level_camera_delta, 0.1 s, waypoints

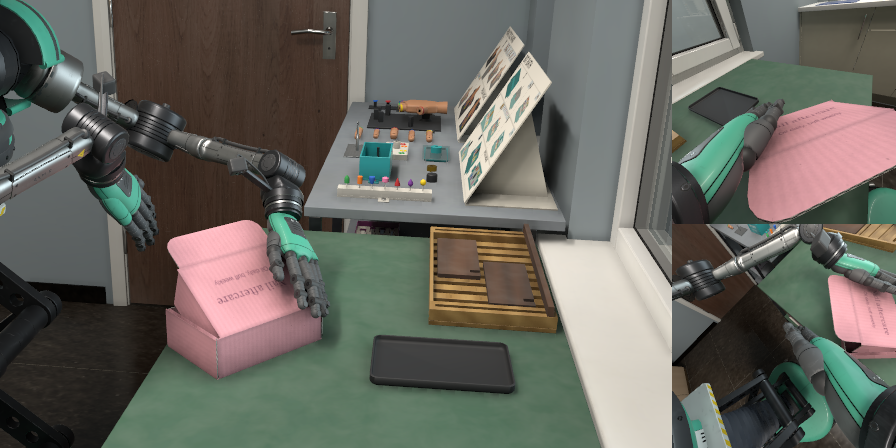R -354 402 1175, -70 55 45, 71 49 51, 30, tips 56 104 74, 27 143 97, 5 154 102, -17 145 98, -40 122 85. L -98 548 1186, -39 86 -33, -64 0 77, 30, tips 55 -104 74, 27 -143 97, 5 -153 102, -18 -145 98, -39 -121 88. Base. Camera 603, 1 34 94, 100 -2 0

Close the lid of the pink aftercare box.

R521594519501532503499t500500500i500499501m500500499r500499500 L500500499500500500499t500500500i500500499m500500500r500500498l500498497 B500500500
